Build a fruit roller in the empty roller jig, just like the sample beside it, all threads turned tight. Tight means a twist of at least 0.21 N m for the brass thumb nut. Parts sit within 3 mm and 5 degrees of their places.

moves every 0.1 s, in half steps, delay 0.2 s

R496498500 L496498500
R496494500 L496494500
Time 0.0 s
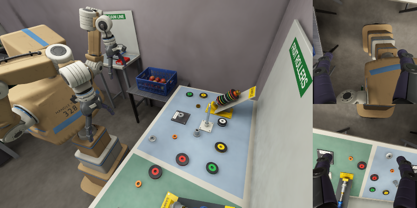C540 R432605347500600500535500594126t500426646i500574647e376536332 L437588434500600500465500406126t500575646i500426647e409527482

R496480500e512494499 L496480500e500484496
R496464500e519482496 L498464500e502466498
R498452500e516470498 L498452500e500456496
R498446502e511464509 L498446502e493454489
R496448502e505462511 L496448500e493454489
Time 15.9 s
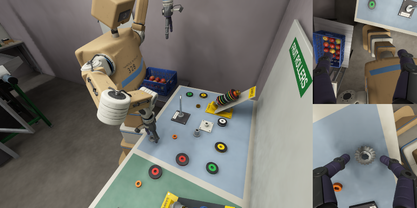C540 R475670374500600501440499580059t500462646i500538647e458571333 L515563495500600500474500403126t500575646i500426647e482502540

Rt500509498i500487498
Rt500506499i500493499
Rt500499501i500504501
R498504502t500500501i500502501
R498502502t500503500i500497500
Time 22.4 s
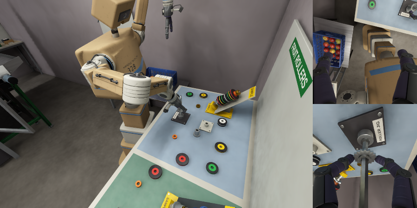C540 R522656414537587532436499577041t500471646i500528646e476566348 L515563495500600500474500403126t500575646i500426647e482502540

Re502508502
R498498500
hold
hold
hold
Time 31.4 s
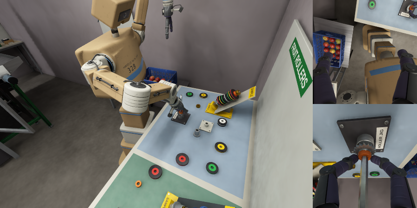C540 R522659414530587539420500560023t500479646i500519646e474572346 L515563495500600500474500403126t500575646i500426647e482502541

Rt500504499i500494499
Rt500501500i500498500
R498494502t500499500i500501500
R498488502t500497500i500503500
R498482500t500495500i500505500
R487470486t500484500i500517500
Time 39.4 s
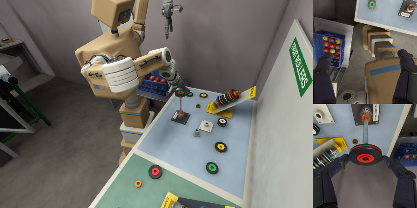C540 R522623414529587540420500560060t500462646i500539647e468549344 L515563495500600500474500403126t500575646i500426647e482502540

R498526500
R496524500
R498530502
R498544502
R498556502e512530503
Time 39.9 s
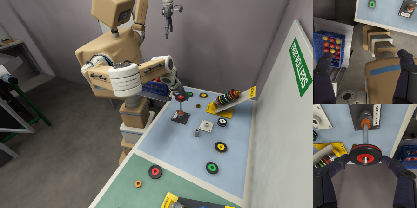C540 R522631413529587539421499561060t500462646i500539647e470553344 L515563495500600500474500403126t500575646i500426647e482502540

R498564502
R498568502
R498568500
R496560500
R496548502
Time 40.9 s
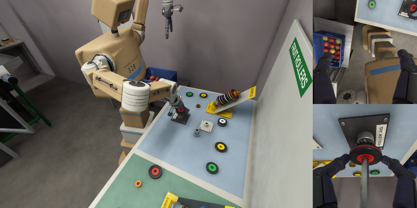C540 R522657414529587539420499561060t500462646i500539647e474570346 L515563495500600500474500403126t500575646i500426647e482502540

Rt500512498i500480497
R498494502t500504500i500494500
R498488502t500499500i500501500
R496482500t500497500i500503500
R487470486t500494500i500505500
R482460468498502500500t500489500i500509500
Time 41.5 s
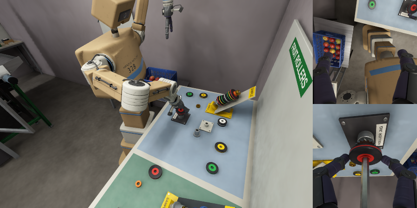C540 R522656414529587539421499561064t500461646i500541647e474570346 L515563495500600500474500403126t500575646i500426647e482502540

R499460439500510500500t500492500i500506500e462470465
R526468418500520500500t500496500
R551484405500530500500
R570498401500538500500
R576508402500542498500
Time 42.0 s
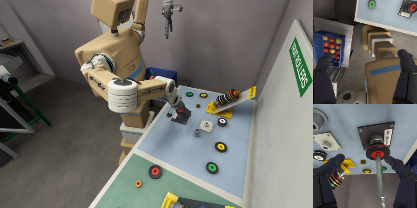C540 R524647399533587536427500569081t500451646i500548647e466564339 L515563495500600500474500403126t500575646i500426647e482502541

R578512404500544498500
R579516407498546498500
R581518409498546498500e531516524
R580522415498540498500e542518535
R578526420498534498500
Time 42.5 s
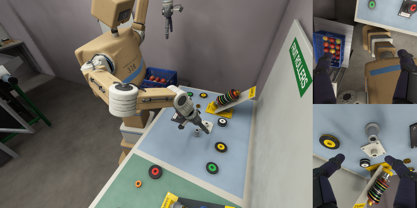C540 R545651371545587521460499592081t500451646i500548647e465567338 L515563495500600500474500403126t500575646i500426647e482502541

R564528437498526498500
R543528461498516498500
R526524483498508498500
R510518497
R504508502
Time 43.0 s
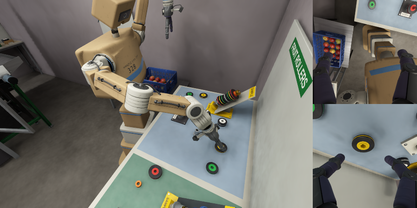C540 R562659353549587510483499598081t500451646i500548647e475574348 L515563495500600500474500403126t500575646i500426647e482502540

R500500502
hold
hold
R502514502t500506500i500496500
R508532503
R509538505i500496500
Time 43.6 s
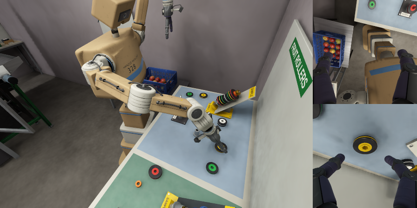C540 R563661353549587509483500599081t500451646i500548647e477577350 L515563495500600500474500403126t500575646i500426647e482502540

R507534505t500500499
R504522504t500506499i500488499
R502512504t500502500i500496500
Rt500499501i500501500
Rt500497500
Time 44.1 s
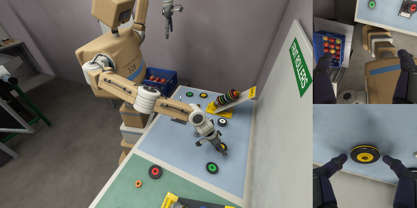C540 R566670353549587509483500599068t500457646i500542647e481584357 L515563495500600500474500403126t500575646i500426647e482502540

R496498502t500498500
Ri500503500
Rt500506500i500495500
Rt500512500i500488500
Rt500512500
R496494500t500512500i500488500
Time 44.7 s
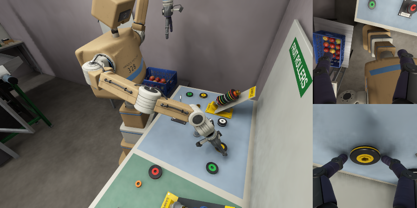C540 R566671353549586509483499599067t500458646i500541647e481585358 L515563495500600500474500403126t500575646i500426647e482502540

R496486500t500505499i500491499
R496466502498498500500t500510497i500481496
R493446505500494500500t500516495i500472492
R486422516500484500500
R477400527500474500500t500518496i500473493
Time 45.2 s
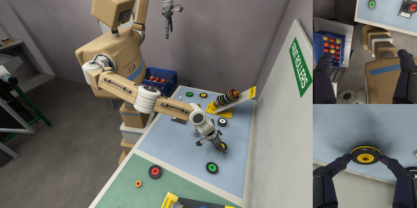C540 R566668353549587509483500598056t500464646i500537647e481583356 L515563495500600500474500403126t500575646i500426647e482502540

R465394540500466500500
R458394553500458500500
R450402565500454502500e476428481
R446412570502452502500
R441418574502448502500
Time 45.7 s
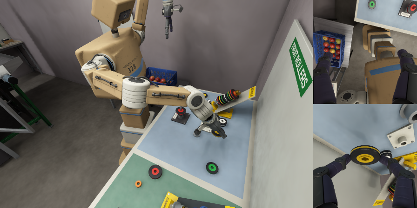C540 R560644361546586520458501591055t500465646i500536646e474565346 L515563495500600500474500403126t500575646i500426647e482502541

R440424580500448502500
R436432587500448502500
R433442591502448502500
R431452593502452502500
R428462596502454500500
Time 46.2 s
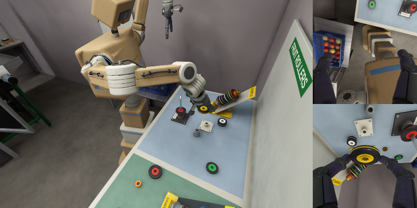C540 R545623382532587538422501563055t500465646i500536646e468551344 L515563495500600500474500403126t500575646i500426647e482502540

R429480594500460500500e504478515
R433496589500468502500
R446508570502478502500
R464518546502488502500
R481520524
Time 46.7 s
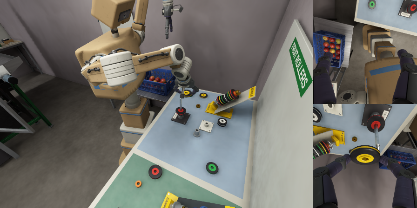C540 R529616404517587547405501532055t500465646i500536646e467544346 L515563495500600500474500403126t500575646i500426647e482502540

R491516511
R496508504
hold
hold
hold
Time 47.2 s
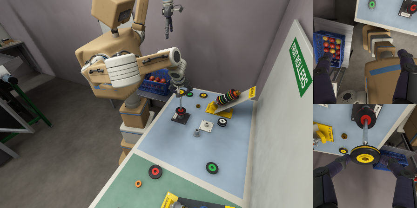C540 R522621413512587548403500525055t500465646i500536646e469547347 L515563495500600500474500403126t500575646i500426647e482502540

R500514502
R502528504
R500534502
R498530502
R498528502
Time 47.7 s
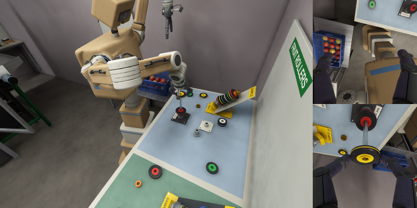C540 R523625414512587548403500525055t500465646i500536646e470549347 L515563495500600500474500403126t500575646i500426647e482502540

R498528502
R498542500
R498560500
R498570502e517534510
R498568502e517536512
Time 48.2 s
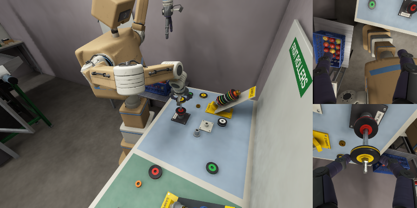C540 R523636414512587548403500525055t500465646i500536646e472554347 L515563496500600500474500403126t500575646i500426647e482502540

R496564500
R496554500
R498532502
hold
hold
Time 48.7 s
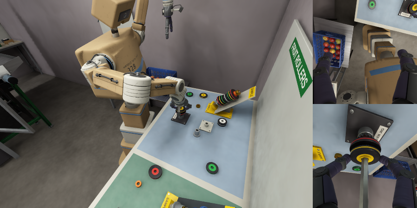C540 R522654414512587549403499525055t500465646i500536646e476565348 L515563495500600500474500403126t500575646i500426647e482502541

Rt500514497i500480496
R498494502t500505499i500493499
R498488502t500499500i500501500
R496480498t500497500i500503500
R494468481t500495500i500504500
